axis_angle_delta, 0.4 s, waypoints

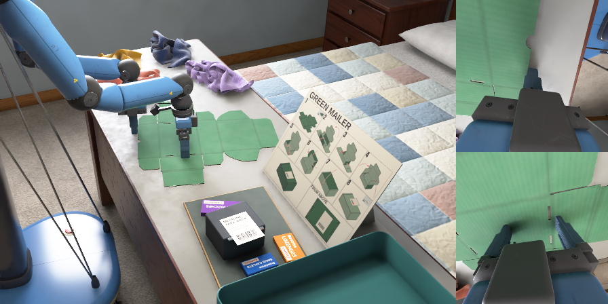R 507 -65 15, 0 0 -100, -17 -99 0, 94. L 367 86 12, 0 0 -100, -99 17 0, 0. Base. Camera 191 -1535 1022, 25 78 -57, 95 -30 1

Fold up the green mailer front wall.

right position: 0.0 -0.1 -1.2; rotation: 0.72 -0.68 -0.16 0.3; gripper: 9.4
left position: 0.8 -0.1 0.4; rotation: -0.04 -1.00 -0.01 2.0
base: 0.0 0.0 0.0
